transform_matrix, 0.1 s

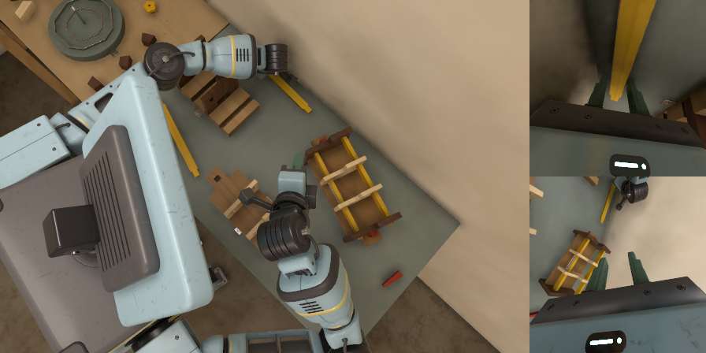R 470 -89 371, 61 49 -63, 33 57 76, 36. L 672 314 20, 12 43 -89, -99 -4 -15, 35. Base. Camera 289 -210 1137, 14 19 -97, 81 -59 0
right matrix: -0.724 0.327 0.607 0.470 0.665 0.566 0.487 -0.089 -0.185 0.756 -0.628 0.371; gripper: 0.036
left matrix: 0.095 -0.989 0.117 0.672 -0.901 -0.035 0.433 0.314 -0.424 -0.147 -0.894 0.020; gripper: 0.035
base: 0.000 0.000 0.000

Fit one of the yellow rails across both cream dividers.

right matrix: -0.724 0.327 0.607 0.470 0.665 0.566 0.487 -0.090 -0.185 0.757 -0.627 0.371
left matrix: 0.096 -0.989 0.117 0.672 -0.901 -0.036 0.433 0.314 -0.424 -0.147 -0.894 0.020; gripper: 0.000
